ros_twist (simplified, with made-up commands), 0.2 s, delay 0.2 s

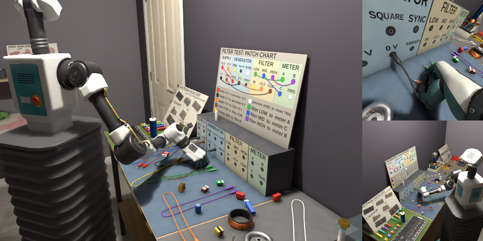R 321 -547 -5, 30 -9 -95, -29 -96 1, 1, tips 18 34 106, 19 56 107, 6 44 67, -10 40 59, -21 40 53. Base. Camera -836 -903 637, 88 35 -32, 36 -93 -3

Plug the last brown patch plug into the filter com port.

twist: {linear: {x: -0.005, y: -0.008, z: 0.064}, angular: {x: -0.01, y: 0.01, z: -0.02}}
gripper: {position: 0.000}
thumb: {thumb_x: -0.002, thumb_y: -0.020, thumb_z: 0.016}
index: {index_x: -0.007, index_y: 0.019, index_z: 0.020}
middle: {middle_x: 0.000, middle_y: 0.003, middle_z: -0.006}
ring: {ring_x: 0.000, ring_y: 0.001, ring_z: -0.007}
little: {little_x: -0.002, little_y: 0.005, little_z: -0.004}
cmd_vel: {linear: {x: 0.000, y: 0.000}, angular: {z: 0.00}}
